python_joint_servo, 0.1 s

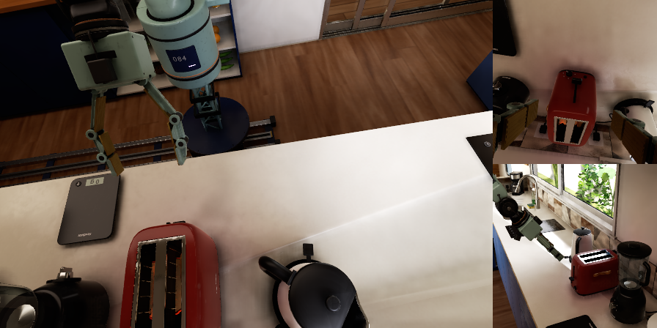R joints -1 24 127 -2 -8 2, 814 12 273, 62 1 -78, -2 100 0, 130. Torso joints 217. Camera 1103 237 720, -48 -3 -88, 12 99 -10
arm.servo_j([-0.013, 0.410, 2.208, -0.030, -0.147, 0.031])
arm.gripper.move(0.130)
torso.move(0.217)

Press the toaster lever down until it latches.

finish()
